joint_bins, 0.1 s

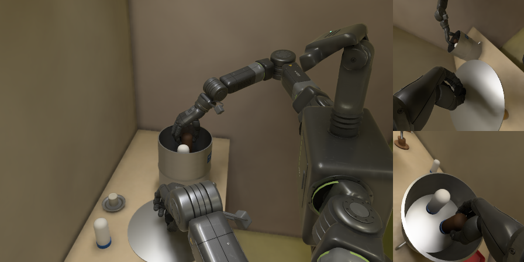R joints 123 71 -122 118 81 -44 21, 475 -271 205, 0 0 -100, 87 49 0, 39, tips 15 20 125, 21 75 125, 4 73 126, -12 71 121, -28 70 109. L joints 104 79 -81 132 104 -56 -30, 392 204 307, 34 -1 -94, -20 98 -8, 18, tips 15 -32 124, 21 -64 125, 4 -66 126, -12 -60 122, -28 -63 110. Torso joints 209. Base. Camera 255 658 854, 17 -83 -54, -97 -22 4

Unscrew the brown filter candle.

128 128 128 128 128 128 128 57 129 142 123 127 121 126 128 123 126 128 128 128 128 128 128 128 128 128 128 128 128 128 9 128 128 128 128 128 128 128 128 128 128 128 128 128 128 128 128 128 128 128
